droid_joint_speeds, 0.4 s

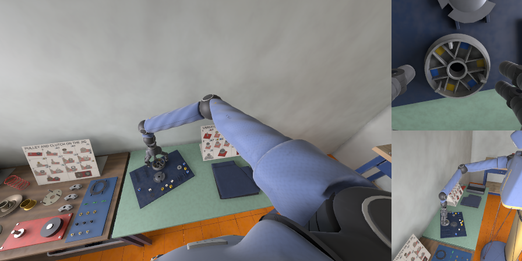R joints 78 5 -111 72 -65 -5 68, 779 95 840, 0 -1 -100, 0 100 -1, 114, tips 0 -69 176, 15 67 178, -15 67 178. Torso joints 913. Base. Camera 138 -27 1733, 69 -21 -69, -29 -96 0

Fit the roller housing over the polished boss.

[-0.05, -0.02, -0.02, -0.07, 0.04, -0.02, -0.04, 0.25, 0.000, 0.000, 0.000, 0.000, 0.000, 0.000, 0.000, 0.000, 0.000, 0.000, 0.000, 0.000, 0.000]
